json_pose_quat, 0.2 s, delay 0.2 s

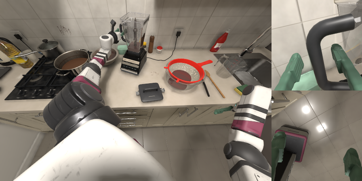R 562 -212 90, 0 0 -100, 0 -100 0, 100. L 593 652 278, 94 35 -7, 35 -93 12, 51. Camera 104 49 583, 42 39 -82, 68 -73 0
{"right": {"position": [0.562, -0.212, 0.090], "rotation": [0.000, 1.000, 0.000, 0.000], "gripper": 0.100}, "left": {"position": [0.593, 0.652, 0.278], "rotation": [0.080, -0.711, -0.172, -0.677], "gripper": 0.051}}

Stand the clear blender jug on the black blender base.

{"right": {"position": [0.562, -0.212, 0.091]}, "left": {"position": [0.560, 0.646, 0.277], "rotation": [0.043, -0.722, -0.119, -0.680]}}
